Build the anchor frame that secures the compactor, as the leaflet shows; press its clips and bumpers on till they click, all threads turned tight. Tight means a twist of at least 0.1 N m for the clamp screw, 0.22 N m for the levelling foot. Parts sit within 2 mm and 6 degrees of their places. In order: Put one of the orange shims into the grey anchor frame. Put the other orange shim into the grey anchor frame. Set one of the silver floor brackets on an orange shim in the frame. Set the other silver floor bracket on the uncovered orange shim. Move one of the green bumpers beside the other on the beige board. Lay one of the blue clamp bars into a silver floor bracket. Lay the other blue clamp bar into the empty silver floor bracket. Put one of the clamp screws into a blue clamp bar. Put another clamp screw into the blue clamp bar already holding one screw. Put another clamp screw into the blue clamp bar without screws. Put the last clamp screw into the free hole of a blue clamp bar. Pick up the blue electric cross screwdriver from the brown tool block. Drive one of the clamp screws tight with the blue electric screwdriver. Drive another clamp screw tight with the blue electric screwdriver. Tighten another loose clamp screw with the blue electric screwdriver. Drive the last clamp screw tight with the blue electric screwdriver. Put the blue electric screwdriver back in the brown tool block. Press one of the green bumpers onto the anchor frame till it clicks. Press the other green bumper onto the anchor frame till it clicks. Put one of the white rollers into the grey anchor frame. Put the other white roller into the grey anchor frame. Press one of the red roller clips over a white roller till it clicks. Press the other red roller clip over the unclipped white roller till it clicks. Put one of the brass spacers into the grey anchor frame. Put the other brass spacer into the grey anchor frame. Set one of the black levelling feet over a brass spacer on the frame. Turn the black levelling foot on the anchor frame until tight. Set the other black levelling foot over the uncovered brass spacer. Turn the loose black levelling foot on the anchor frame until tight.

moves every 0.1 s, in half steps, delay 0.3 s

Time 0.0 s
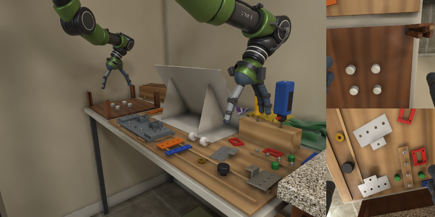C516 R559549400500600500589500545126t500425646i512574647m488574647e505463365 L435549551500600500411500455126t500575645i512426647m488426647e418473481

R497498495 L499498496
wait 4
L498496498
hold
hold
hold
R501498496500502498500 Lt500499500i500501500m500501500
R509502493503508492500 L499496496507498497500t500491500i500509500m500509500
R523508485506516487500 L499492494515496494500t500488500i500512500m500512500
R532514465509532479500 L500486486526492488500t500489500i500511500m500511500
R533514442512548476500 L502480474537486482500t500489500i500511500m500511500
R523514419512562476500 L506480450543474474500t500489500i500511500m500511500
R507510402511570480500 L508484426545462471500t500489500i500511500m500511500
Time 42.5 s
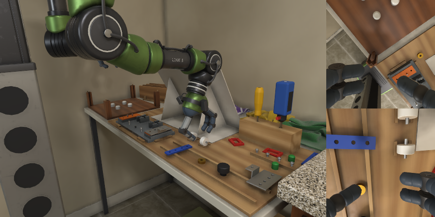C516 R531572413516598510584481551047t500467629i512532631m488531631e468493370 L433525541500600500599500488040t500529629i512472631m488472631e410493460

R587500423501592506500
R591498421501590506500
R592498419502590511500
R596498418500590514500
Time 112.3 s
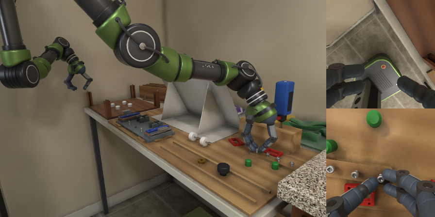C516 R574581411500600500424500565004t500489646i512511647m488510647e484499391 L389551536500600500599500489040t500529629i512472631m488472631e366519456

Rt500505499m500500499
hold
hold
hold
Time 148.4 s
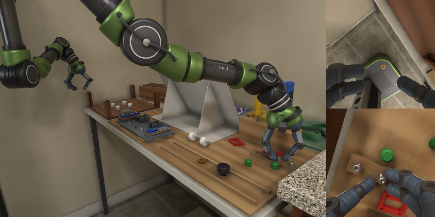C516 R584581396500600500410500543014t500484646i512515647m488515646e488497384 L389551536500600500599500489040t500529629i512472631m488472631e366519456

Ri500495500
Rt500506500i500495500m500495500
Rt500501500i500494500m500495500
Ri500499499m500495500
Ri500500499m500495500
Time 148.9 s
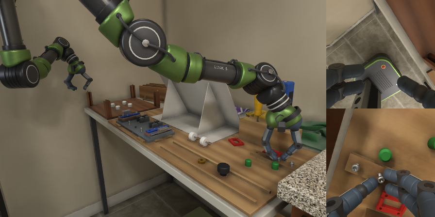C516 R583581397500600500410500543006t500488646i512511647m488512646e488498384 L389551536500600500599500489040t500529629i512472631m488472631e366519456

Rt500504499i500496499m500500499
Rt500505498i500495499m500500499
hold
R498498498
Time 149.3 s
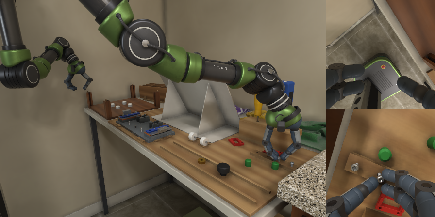C516 R583581397500600500410500543003t500488646i512511647m488506647e488498384 L389551536500600500599500489040t500529629i512472631m488472631e366519456

R499498496
hold
hold
hold
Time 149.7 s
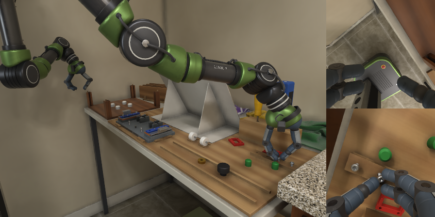C516 R583581397500600500410500543002t500490646i512510648m488507646e488498384 L389551536500600500599500489040t500529629i512472631m488472631e366519456

R498498498
R499496496
R499492496
R501486496
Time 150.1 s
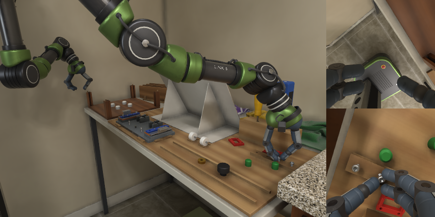C516 R584581396500600500410500543001t500490646i512510648m488507646e488498384 L389551536500600500599500489040t500529629i512472631m488472631e366519456

R498466498
R494446501
R469424519502502500500
R437418539502504500500
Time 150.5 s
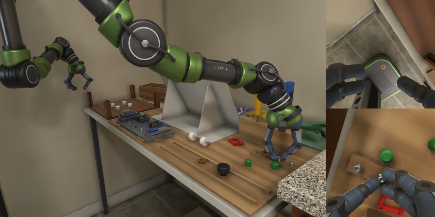C516 R584580396500600500410500543001t500490646i512510648m488507646e487498383 L389551536500600500599500489040t500529629i512472631m488472631e366519456

R399436563500508500500
R374460579500510500500
R356482589500510502500
R352494592500510502500
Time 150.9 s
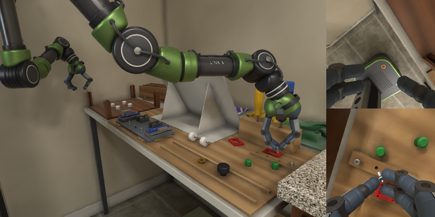C516 R579569399500600500410500544001t500490646i512510648m488507646e478505383 L389551536500600500599500489040t500529629i512472631m488472631e366519456

R352498592500510502500
R352500592500512500500
R352500592500512500500
R352500592500512502500
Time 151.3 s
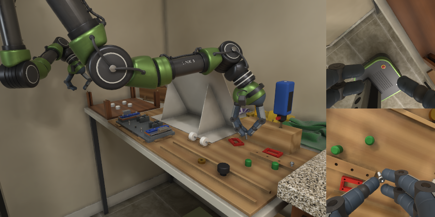C516 R557566413500600500413500549001t500490646i512510648m488507646e461512385 L389551536500600500599500489040t500529629i512472631m488472631e366519456

R352500592502512502500
R352500592502512502500
R352500592502512502500t500502499i500494497
R352500592500510502500
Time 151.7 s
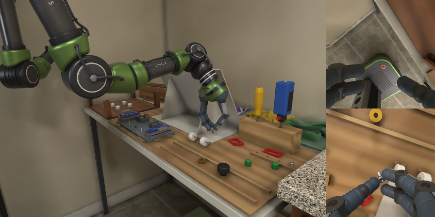C516 R534566427501600500416501554001t500490646i512510648m488507646e449516385 L389551536500600500599500489040t500529629i512472631m488472631e366519456

R354500594500510502500
R361500596500510500500
R407502601500510500500
R459504605500510502500
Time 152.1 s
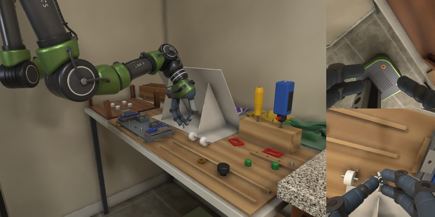C516 R511566442500600500419500559002t500489646i512509647m488507646e442517385 L389551536500600500599500489040t500529629i512472631m488472631e366519456

R501518585
R518530555502504502500
R516528525
R509516507
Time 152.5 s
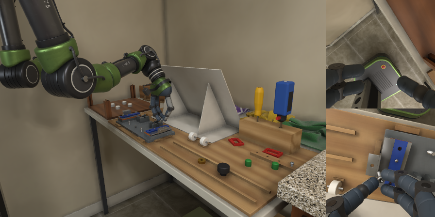C516 R497566457501600500423501563002t500489646i512509647m488507646e443515395 L389551536500600500599500489040t500529629i512472631m488472631e366519456

hold
hold
hold
hold
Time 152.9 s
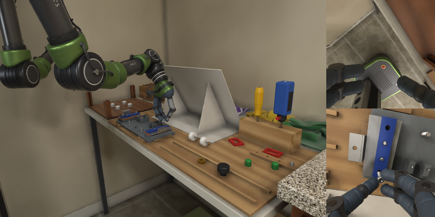C516 R500570463500600500423500564002t500489646i512509647m488507646e445513398 L389551537500600500599500489040t500529629i512472631m488472631e366519456

R500500498
hold
R501500496
R501500496
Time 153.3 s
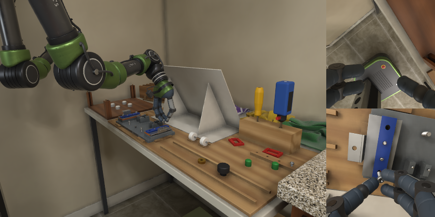C516 R500570463500600500423500564002t500489646i512509647m488507646e445513398 L389551536500600500599500489040t500529629i512472631m488472631e366519456

hold
hold
R500500498
hold
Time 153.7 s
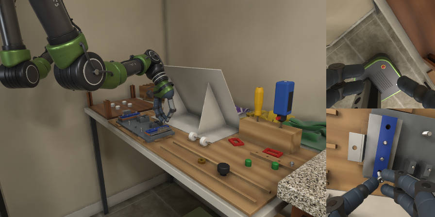C516 R500570463500600500423500564002t500489646i512509647m488507646e445514398 L389551536500600500599500489040t500529629i512472631m488472631e366519456

hold
R499500496506500499500
R499500494512500498500
R499500492519500497500
R497500491525500496500
R497500491529500494500
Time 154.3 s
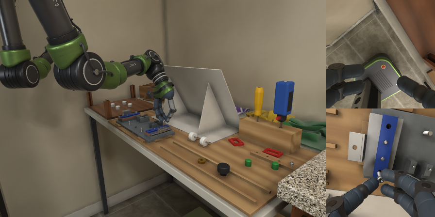C516 R500571463500600503423498564002t500489646i512509647m488507646e445514397 L389551536500600500599500489040t500529629i512472631m488472631e366519456

R497502491531500495500
R499502492527500496500
R499502494521500497500
R499500496512500498500
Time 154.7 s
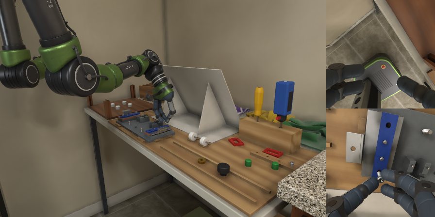C516 R500571462503599517423491563002t500489646i512509647m488507646e441516389 L389551536500600500599500489040t500529629i512472631m488472631e366519456

hold
hold
hold
R501500496506500499500
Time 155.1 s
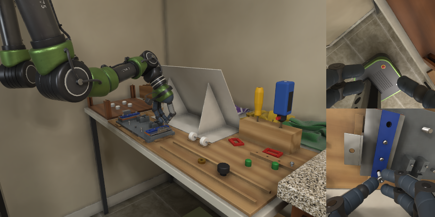C516 R500571462504597526423486562002t500489646i512509647m488507646e439518385 L389551536500600500599500489040t500529629i512472631m488472631e366519456

R501500494514500498500
R499500492523500498500
R499500492529500496500
R499500492533500495500
R501500492533500495500t500504499i500496499
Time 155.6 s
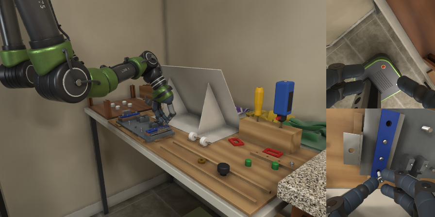C516 R500571462504595529423484562002t500489646i512509647m488507646e438518382 L389551536500600500599500489040t500529629i512472631m488472631e366519456

R499500494529500496500
R499498496523500498500
R501498496514500498500
hold
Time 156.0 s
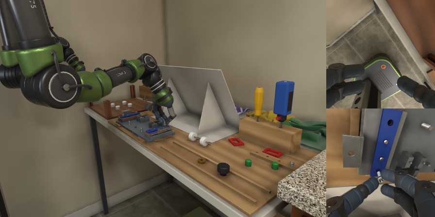C516 R500571461506589545423476558002t500489646i512510647m488507646e433519374 L389551536500600500599500489040t500529629i512472631m488472631e366519456

hold
R498500498
hold
hold
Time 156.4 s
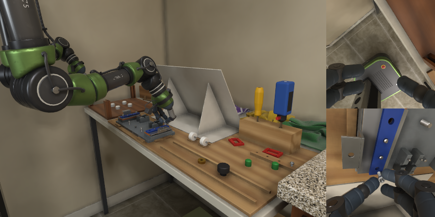C516 R500571461507585552422472556001t500490646i512510647m488507646e432519372 L389551536500600500599500489040t500529629i512472631m488472631e366519456

hold
R498498498496500501500
R500498500491500505500
R500498500485500508500
R502498502478500511500
R502498502474500512500
R502498502474500512500
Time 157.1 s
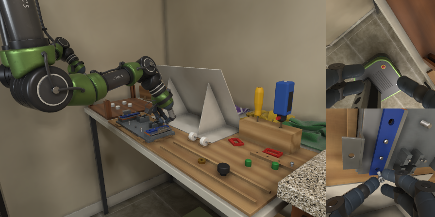C516 R500571461506586550423472557001t500490646i512510647m488507646e433519374 L389551536500600500599500489040t500529629i512472631m488472631e366519456

R500498500478500511500
R500496500483500507500
hold
hold
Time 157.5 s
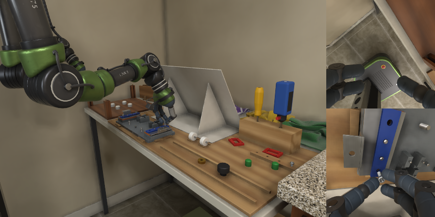C516 R500571461500592538424475561001t500490646i512510647m488507646e438518380 L389551536500600500599500489040t500529629i512472631m488472631e366519456

hold
hold
hold
hold
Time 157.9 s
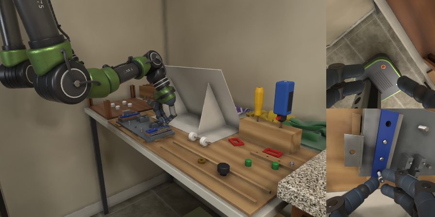C516 R500571461498595532425477562001t500490646i512510647m488507646e439518383 L389551536500600500599500489040t500529629i512472631m488472631e366519456

R498502498
R498506498
R498510498
R500510498
R500510498
R500510498
R498510498
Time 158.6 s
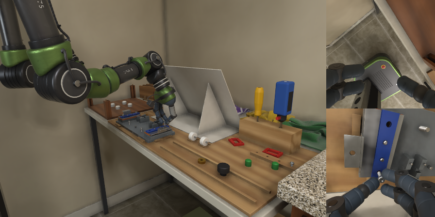C516 R500572461498595532425477562001t500490646i512510647m488507646e439518383 L389551536500600500599500489040t500529629i512472631m488472631e366519456

R498508498
hold
hold
hold
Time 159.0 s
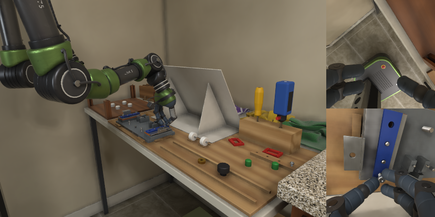C516 R500574461498595532425477562001t500490646i512510647m488507646e439518383 L389551536500600500599500489040t500529629i512472631m488472631e366519456

hold
hold
Rt500501500i500497499
Rt500501500i500499500
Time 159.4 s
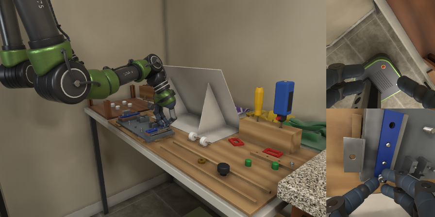C516 R500574461498595532425477562001t500490646i512510647m488507646e439518383 L389551536500600500599500489040t500529629i512472631m488472631e366519456

Rt500499500i500501500m500502500
Rt500497500i500503500m500503500
Rt500496500i500504500m500505500
Rt500495499i500506499m500505500
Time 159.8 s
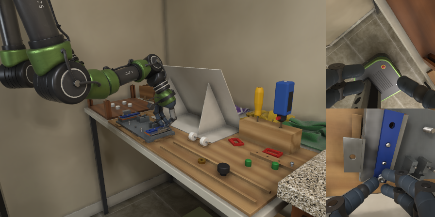C516 R500574461498595532425477562002t500489646i512510648m488507646e439518383 L389551536500600500599500489040t500529629i512472631m488472631e366519456

Rm500505501
Rt500498500i500502500
R500488498
R503464496498498500500i500499500m500502500
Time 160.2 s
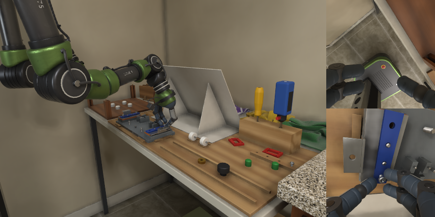C516 R500575461498595532425477562012t500484646i512515647m488512646e439518383 L389551536500600500599500489040t500529629i512472631m488472631e366519456

R519450483498496500500t500501500m500501500
R554452456494490497500
R587470427493486495500
R610486408491482494500i500499500
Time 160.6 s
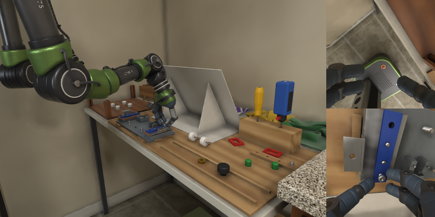C516 R501572461498595532425478562015t500483646i512516647m488514646e439518383 L389551536500600500599500489040t500529629i512472631m488472631e366519456

R619496397491482494500
R622500396489480494500
R622502394489478492500
R624504396487478492500
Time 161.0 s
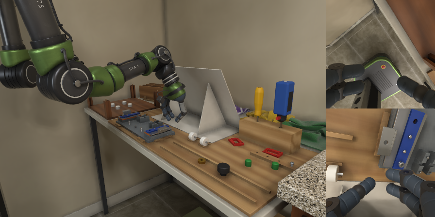C516 R513567451497596528420481557014t500484646i512515647m488515646e442518382 L389551536500600500599500489040t500529629i512472631m488472631e366519456

R624504396487478492500
R624504396485478494500
R624502396485476494500
R624502396485476494500
